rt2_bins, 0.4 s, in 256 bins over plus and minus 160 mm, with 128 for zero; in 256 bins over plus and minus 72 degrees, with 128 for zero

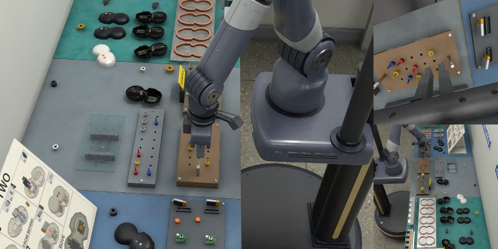R 314 190 892, 1 0 -100, 2 100 0, 12. Base. Camera 313 1020 1902, 3 -67 -74, -100 -5 0

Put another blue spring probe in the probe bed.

0 192 142 131 128 128 128 226 128 128 128
